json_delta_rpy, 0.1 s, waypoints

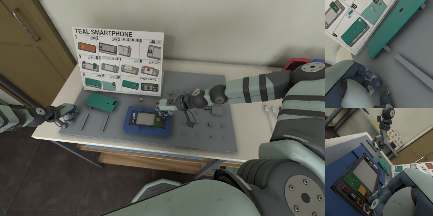R 436 -116 56, 15 26 -95, 46 84 30, 0, tips 18 37 68, 15 39 104, 5 37 62, -8 34 56. L 575 278 10, 1 0 -100, -90 45 -1, 8, tips 14 -24 90, 15 -54 92, 5 -36 63, -8 -33 55. Base. Head -18 57. Camera 117 -21 630, 51 -16 -84, -31 -95 0

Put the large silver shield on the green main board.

{"right": {"position": {"x": -0.2, "y": -1.7, "z": 5.2}, "rotation": {"roll": -0.9, "pitch": 0.7, "yaw": -0.1}, "thumb": {"thumb_x": -0.6, "thumb_y": 0.9, "thumb_z": -0.2}, "index": {"index_x": -1.1, "index_y": 4.6, "index_z": 1.2}, "middle": {"middle_x": 0.0, "middle_y": -0.5, "middle_z": 0.8}, "ring": {"ring_x": 0.2, "ring_y": -0.1, "ring_z": 0.3}}, "left": {"position": {"x": 0.7, "y": -0.2, "z": -0.1}, "rotation": {"roll": 0.2, "pitch": 0.0, "yaw": -0.2}, "grip": 0.08, "thumb": {"thumb_x": 0.0, "thumb_y": -1.3, "thumb_z": -0.5}, "index": {"index_x": 0.5, "index_y": 3.2, "index_z": -1.2}, "middle": {"middle_x": 0.0, "middle_y": 0.1, "middle_z": -1.2}, "ring": {"ring_x": 0.0, "ring_y": -0.5, "ring_z": -1.0}}, "base": {"forward": 0.0, "left": -0.1, "turn_left": 0.0}, "head": {"pan": 0.2, "tilt": 0.0}}
